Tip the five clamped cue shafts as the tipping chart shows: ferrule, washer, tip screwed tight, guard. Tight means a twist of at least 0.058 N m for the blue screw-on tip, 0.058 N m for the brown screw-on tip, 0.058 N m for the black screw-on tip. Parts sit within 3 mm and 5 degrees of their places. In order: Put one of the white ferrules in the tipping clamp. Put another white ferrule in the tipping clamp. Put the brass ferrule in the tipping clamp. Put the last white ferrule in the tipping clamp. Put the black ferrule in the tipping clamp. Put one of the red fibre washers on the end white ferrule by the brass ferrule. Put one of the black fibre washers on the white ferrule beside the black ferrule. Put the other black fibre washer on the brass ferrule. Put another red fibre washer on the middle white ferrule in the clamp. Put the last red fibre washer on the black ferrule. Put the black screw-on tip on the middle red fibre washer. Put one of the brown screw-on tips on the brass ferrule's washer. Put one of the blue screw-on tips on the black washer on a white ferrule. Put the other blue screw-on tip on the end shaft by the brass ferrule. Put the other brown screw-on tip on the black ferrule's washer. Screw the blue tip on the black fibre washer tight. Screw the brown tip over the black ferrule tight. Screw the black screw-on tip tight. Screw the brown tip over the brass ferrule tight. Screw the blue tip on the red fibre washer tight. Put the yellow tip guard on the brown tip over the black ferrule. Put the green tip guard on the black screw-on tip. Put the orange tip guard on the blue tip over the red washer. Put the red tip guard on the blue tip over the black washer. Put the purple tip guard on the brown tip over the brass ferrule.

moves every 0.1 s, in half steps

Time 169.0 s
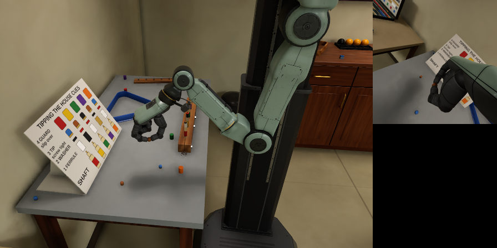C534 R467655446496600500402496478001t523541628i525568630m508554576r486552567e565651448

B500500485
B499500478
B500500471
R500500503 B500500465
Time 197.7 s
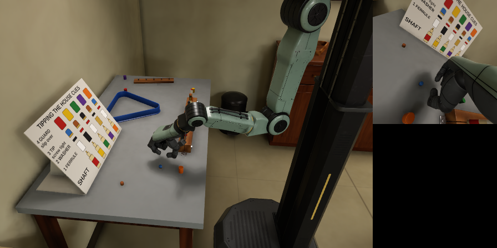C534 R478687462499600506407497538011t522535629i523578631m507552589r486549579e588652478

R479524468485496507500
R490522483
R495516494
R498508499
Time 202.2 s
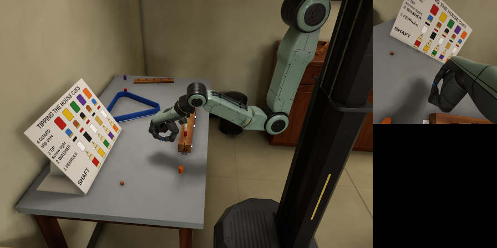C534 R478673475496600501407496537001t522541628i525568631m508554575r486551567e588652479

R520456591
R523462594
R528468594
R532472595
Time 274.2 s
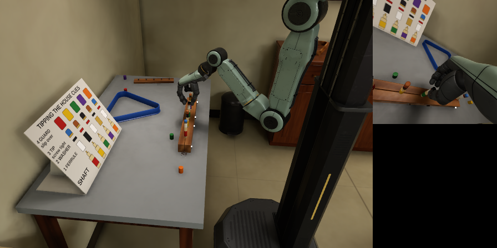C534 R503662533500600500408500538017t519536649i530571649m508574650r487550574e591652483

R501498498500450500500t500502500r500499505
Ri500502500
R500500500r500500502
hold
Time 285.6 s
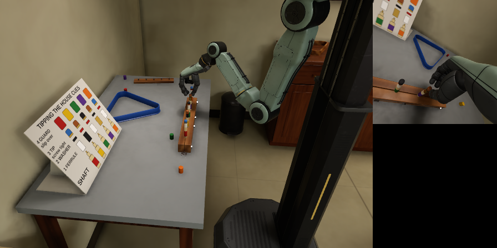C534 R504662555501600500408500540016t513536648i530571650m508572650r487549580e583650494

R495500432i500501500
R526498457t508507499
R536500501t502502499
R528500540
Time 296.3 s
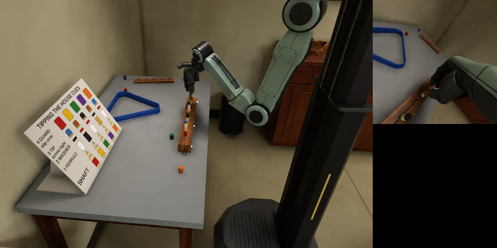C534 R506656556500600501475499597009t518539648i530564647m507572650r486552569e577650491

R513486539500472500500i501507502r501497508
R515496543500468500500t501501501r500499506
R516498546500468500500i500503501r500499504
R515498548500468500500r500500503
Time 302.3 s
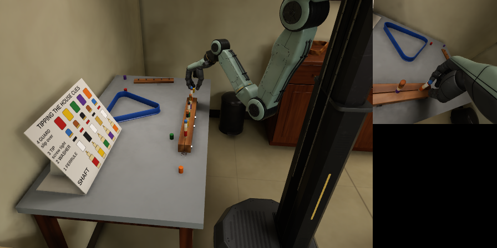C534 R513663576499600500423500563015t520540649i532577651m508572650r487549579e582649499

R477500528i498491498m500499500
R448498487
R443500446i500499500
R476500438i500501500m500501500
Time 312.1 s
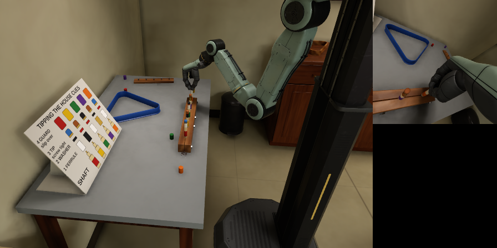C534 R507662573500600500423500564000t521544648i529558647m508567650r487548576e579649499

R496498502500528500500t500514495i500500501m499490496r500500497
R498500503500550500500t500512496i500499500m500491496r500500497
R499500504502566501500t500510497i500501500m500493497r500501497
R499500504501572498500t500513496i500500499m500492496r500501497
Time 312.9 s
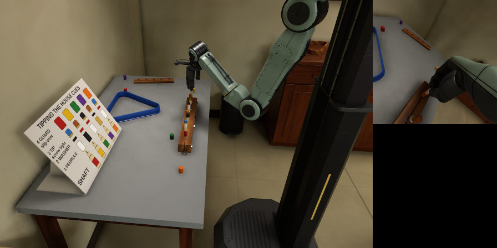C534 R507662574499600500501500600001t518543648i529557647m508568650r487550568e571648498

Rt504523492i499497499m499486494
R500498503500502500500
hold
Rm498486493
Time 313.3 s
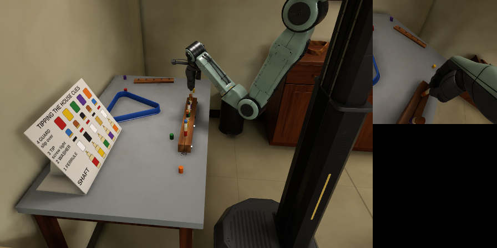C534 R507662574499600500507500600000t518543648i529557647m509568651r487551568e570647498

R498500503t503516495i500498499m498490495
Rt501505499i500499500m500497499
R500502503t500499500i500501500m501501500
hold
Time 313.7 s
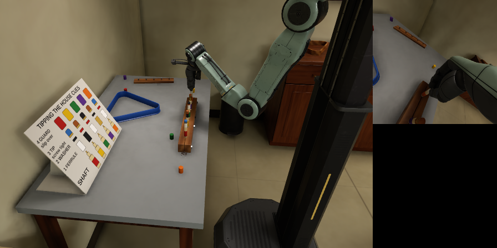C534 R507662574499600501507500600003t518541649i529557647m509568651r487551568e570647498

R497502500t500500499i500502500m500501500
Ri500503500m500501500
Rt501498500i500505501m500504500
Rt501494500i501513502m500509499r500499504
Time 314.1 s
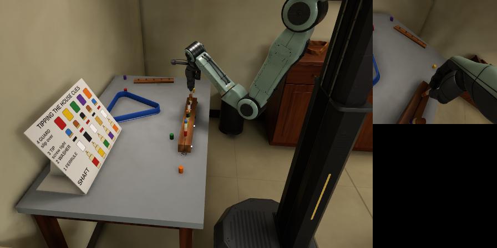C534 R507662574499600500507500600008t518539648i529561647m509571651r487551568e570647498

R500496500t502489500i501517502m500511499r500499506
R499484502t501491500i501516502r500499506
R497470508498498499500t501496500m499504500r500499506
R490462527498492499500t500501500i501505501r500498505
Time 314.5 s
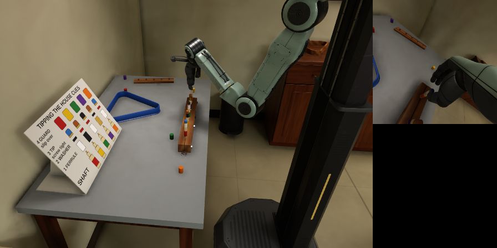C534 R506658575500600500506500600030t519530648i530579649m508581650r487550576e568647500

R482468549500484500500r500499504
R481494567500478500500
R485520578500474500500
R499538576502474501500r500500501
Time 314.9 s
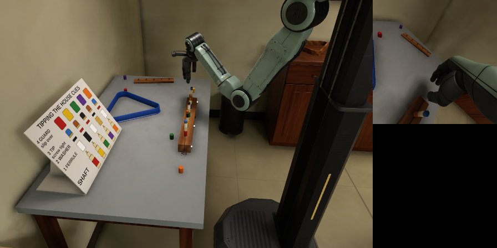C534 R503658590500600499488501599030t519532648i531580650m508581650r487549579e564643508

R514546572502476501500
R526550566502476501500
R532550568503478502500
R531544572503480502500
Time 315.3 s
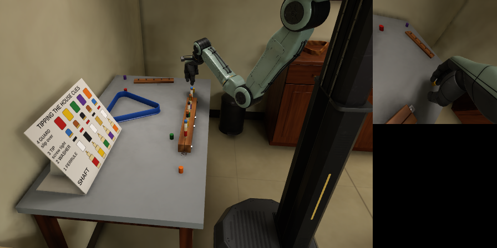C534 R508669606500600499471501596030t519532648i531580650m508581650r487549580e569643513

R528532577502480501500
R521518580502480501500
R514514577502480501500
R506532554502482501500
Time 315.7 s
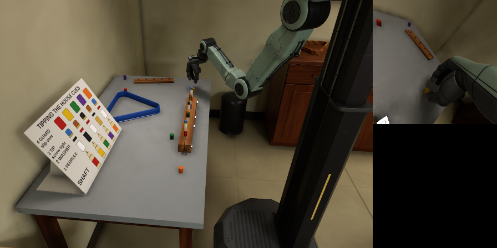C534 R512674622500600499457501590030t519532648i531580650m508581650r487549580e570639524

R503550527502488501500
R501546508502494501500
R500532500
R501520498
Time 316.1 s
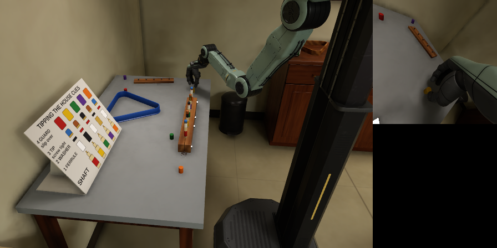C534 R512682625500600499453501588030t519532648i531580650m508581650r487549580e570638526

R500512500
hold
R498500499
hold
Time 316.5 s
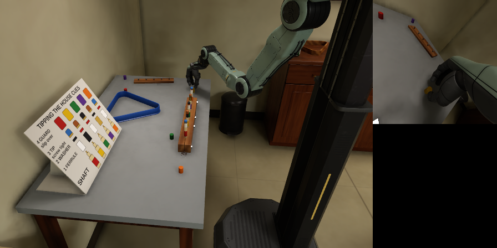C534 R512683625500600500453500588030t519532648i531580650m508581650r487549580e571638525

R500500497
hold
hold
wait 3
R502500501
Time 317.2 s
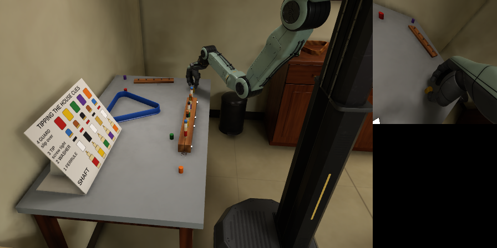C534 R512683624500600500453500588030t519532648i531580650m508581650r487549580e571638525

hold
hold
R500502500
R500520500
R502536501501498498500
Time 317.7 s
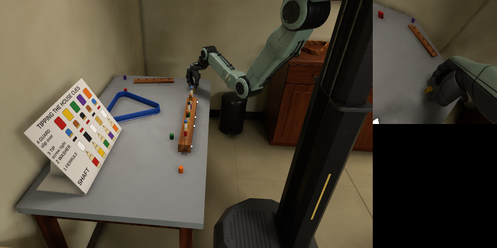C534 R512685625500600500453500588030t519532648i531580650m508581650r487549580e571638525

R502532501
R500518500502500501500
R500508500
R501504498
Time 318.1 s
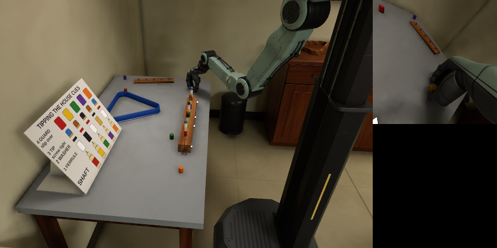C534 R512690625500600500452500588030t519532648i531580650m508581650r487549580e571639525

hold
hold
hold
Rt500502500i500498500m500497500
Rt500504500i500496500m500495500
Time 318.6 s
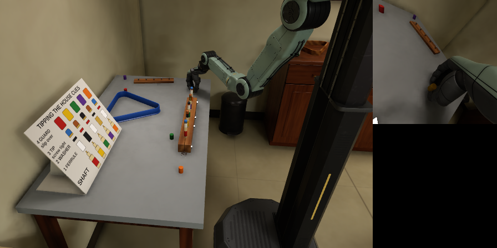C534 R512690625500600501452500588027t519533648i531579650m508580650r487549580e571639524

Rm500495500
Rt500503500i500496500m500495500
Rt500503500i500496500m500495500
Ri500496500m500495500
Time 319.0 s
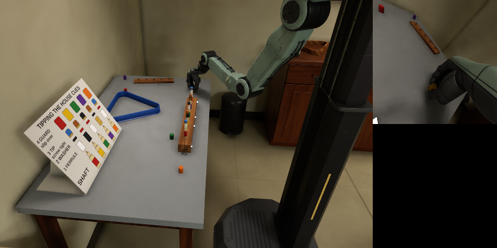C534 R512690625500600501452500588017t519537648i531574650m508573650r487549580e571639524

Rt500503500i500496500m500495500
Rt500503500i500496500m500495500
Rt500503500i500496500m500495500
Rt500499500i500495500m500495500
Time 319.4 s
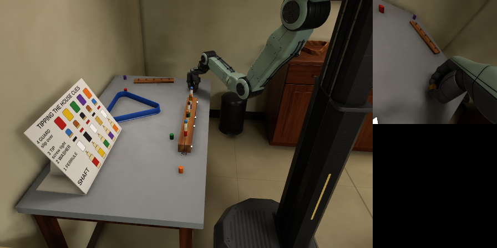C534 R512690625500600501452499588011t520538649i531570650m508568650r487549580e571639524

Rt500502499i500499499m500499499
Rt501507498i499499499m500499498r500500498
Rt501512497i499498499m500498498r500500496
Ri499497499
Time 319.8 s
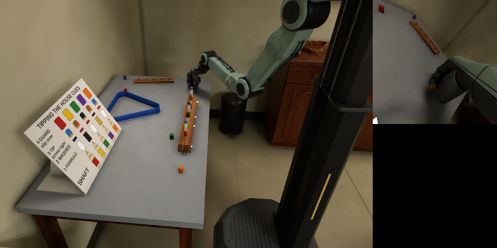C534 R512690625500600501452500588009t520540648i531570650m508568650r487549577e571639524

Rt500508498i499495498m500496498r500500497
Ri499494498m500495498r500500497
Rr500500497
Ri499495499r500500497
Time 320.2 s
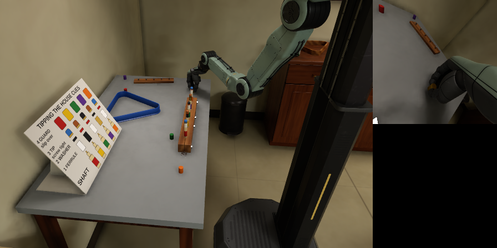C534 R512690625500600501452500588009t520540648i531570650m508567649r487549573e571639524

Rt500508498r500501497
R498490496
R493476490r500501497
R483464475500494500500
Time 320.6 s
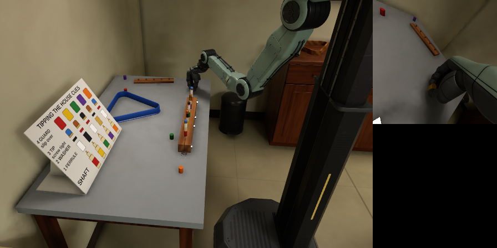C534 R511687623500600501452499588009t520540648i531570650m508567649r487550570e571639524

R472460457500486500500r500501497
R462460440498476499500
R454462427498470499500
R450464419498468499500
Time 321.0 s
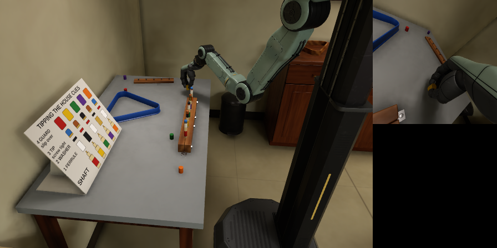C534 R502678609500600501436499577009t520540648i530570650m508567649r487551567e570641519

R452468416498468499500
R456466414499470502500
R461468407497470500500
R466470404497472500500
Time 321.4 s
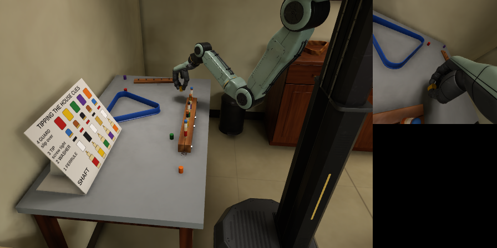C534 R494672592500600501422499563009t520540648i530570650m508567649r487551567e570644512

R472470403497472500500
R477470402498474499500
R481472400498474499500
R487472399497474500500
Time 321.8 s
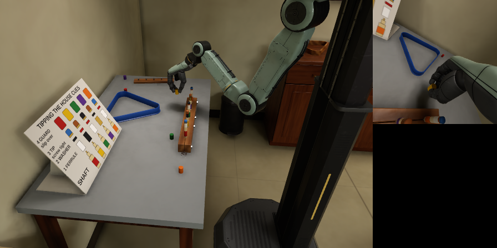C534 R489664568500600501410499544009t520540648i530570650m508567649r487551567e571646504

R495472398497474500500
R502474398498476499500
R510476398498474499500
R519476400497474500500
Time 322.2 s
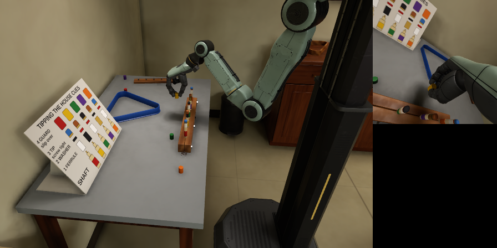C534 R490658545499600502403499526009t520540648i530570650m508567649r487551567e575649497

R526478403496474499500
R535480404497472498500
R541482406498470499500
R540488415498472499500t501509498m499497499r499501500
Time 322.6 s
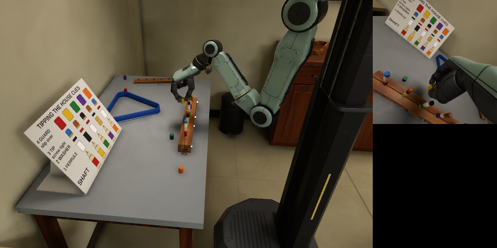C534 R498654525499600502400499505009t520540648i530570650m508567649r487551567e582651489

R535494429497476498500
R526500447497484498500
R517508466497492500500
R509510481t500507498m500497499
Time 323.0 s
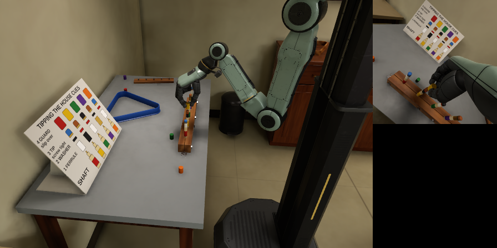C534 R503655514499600501400499495009t520541648i531570650m508567650r486552567e588652484

R503508492498500499500t500505498i500496498m500498499
R502506497
hold
Ri499497499
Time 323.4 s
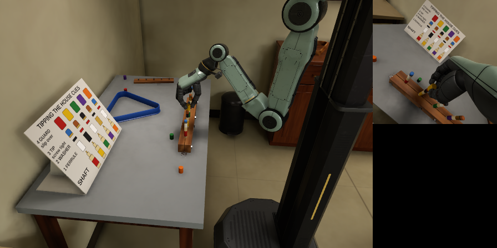C534 R504655514500600500400500496009t519540648i531569649m508567650r486552567e590652483

hold
hold
R496502502
R492502504
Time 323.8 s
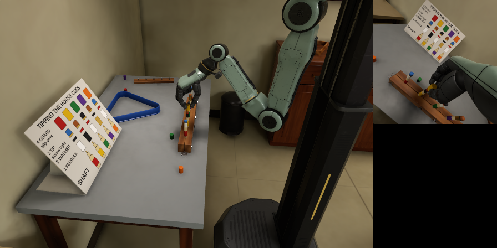C534 R503656514500600500400500496009t519540648i531570650m508567650r486552567e589652483

R493502503
R497502500
R500506500
R500512500
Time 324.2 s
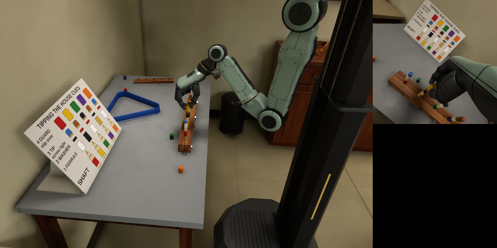C534 R502657514500600500400500496009t519540648i531570650m508567650r486552567e589652483

R500516500
R501518498
R500518500
R500516500
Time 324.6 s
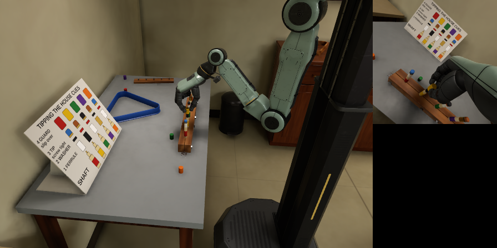C534 R502661514500600500400500496009t519540648i531570650m508567650r486552567e591652482

R500514500
R500510500
hold
hold
R500500500
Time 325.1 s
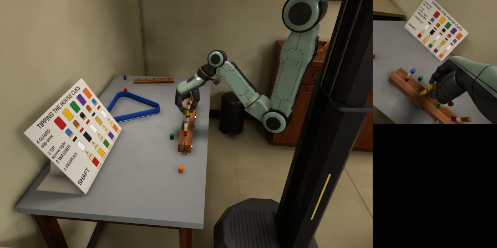C534 R503662514500600500400500496009t519540648i531570650m508567650r486552567e593652481

hold
Rt500504499i499497499
Rt500501500i500499500m500499500
R500502500t500499500i500501500m500501500
hold
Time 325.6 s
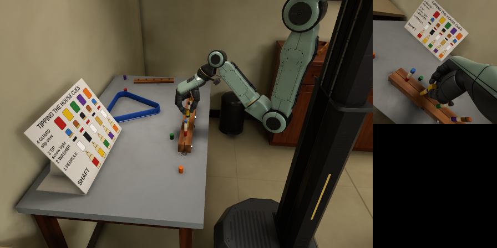C534 R502663514500600500400500496011t519539648i531571650m508568650r486552567e593652481

Rt500499500i500501500m500501500
Rt500499500i500501500m500502500
Rt500497500i500503500m500504500
Rt500493500i500508500m500509500r500499503
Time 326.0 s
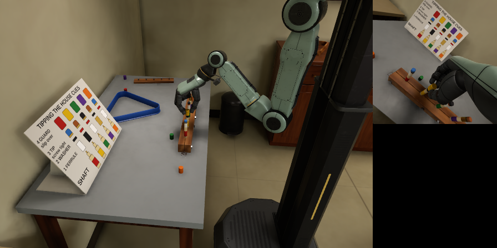C534 R503663514500600500400500496016t519536648i531573650m508571650r486552567e593652481

Rt500493500i500508500m500510500r501497507
Rt500496500r501497508
Rr501498508
hold
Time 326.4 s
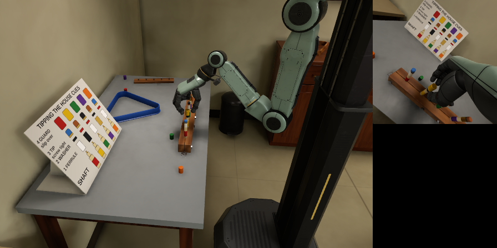C534 R503663514500600500400500496029t519531648i531580650m508580650r487548576e593652481

R500490500r500500503e500490500
R500474500r500500502e500474500
R500458500e499462502
R500450500e496458502
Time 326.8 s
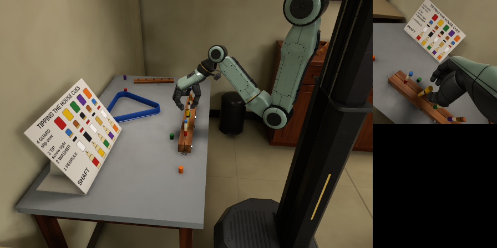C534 R502656514500600500400500496030t519531648i531580650m508580650r487548580e593647481

R500452500e496458502
R500458500e500460500
R500470500e505460496
Re508474496
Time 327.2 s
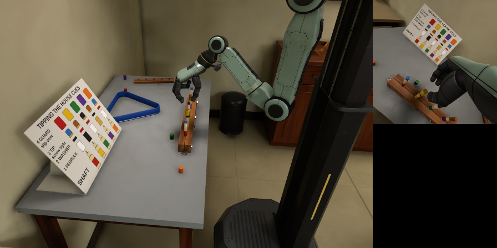C534 R502648514500600500400500496030t519531648i531580650m508580650r487548580e592638481

hold
hold
hold
hold
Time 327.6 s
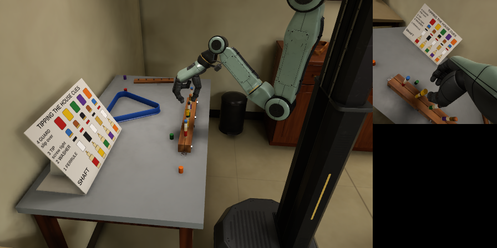C534 R502648514500600500400500496030t519531648i531580650m508580650r487548580e593637481

R494500498500494500500
R488502493500486500500
R480510490500478500500
R475516490500474500500
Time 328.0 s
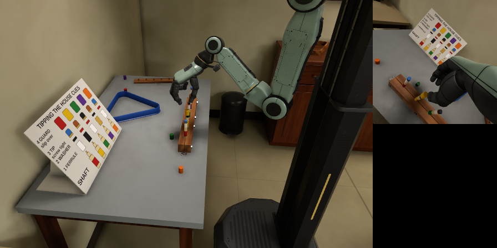C534 R499649513500600500401500483030t519531648i531580650m508580650r487548580e591637483

R471518489499470502500
R468522486499466502500
R468522486500464500500
R466520485500462500500
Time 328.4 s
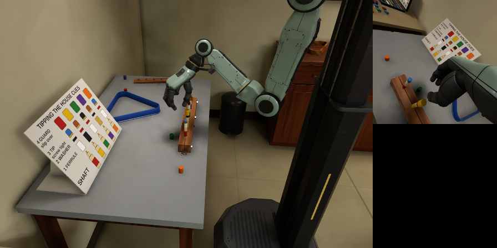C534 R492654510500600500409500458030t519531648i531580650m508580650r487548580e584636486

R465518484500462500500
R466516485500464500500
R477524491499466502500
R488534493499464502500
